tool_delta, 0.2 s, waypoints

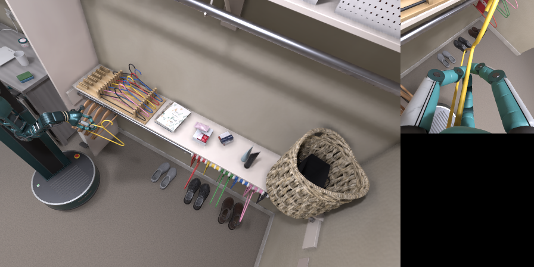R -499 1220 787, 76 65 -1, -11 11 -99, 3, tips 0 -5 150, 9 5 155, -11 6 154. Base. Camera 2320, 11 83 54, 99 -14 0

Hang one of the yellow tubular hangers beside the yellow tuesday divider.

R500501500501500500498t500501500i499499499m500500499 B500500500
